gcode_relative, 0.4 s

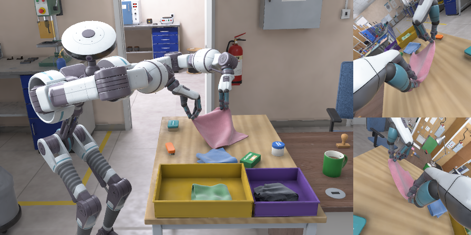R 513 317 132, 6 4 -100, 84 54 7, 0, tips 21 50 153, 31 64 155, 6 63 154. L 563 523 128, 4 -5 -100, -55 83 -7, 1, tips 23 -41 155, 31 -62 155, 6 -62 153. Base. Camera 1523 -931 757, -62 69 -37, 75 66 -3

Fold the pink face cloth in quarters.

T1 G91 G1 X-7.2 Y-11.0 Z0.3 A0.1 B0.1 C4.1 S0.0
T2 G91 G1 X-22.4 Y-7.2 Z0.8 A-0.3 B-0.1 C4.3 S0.0
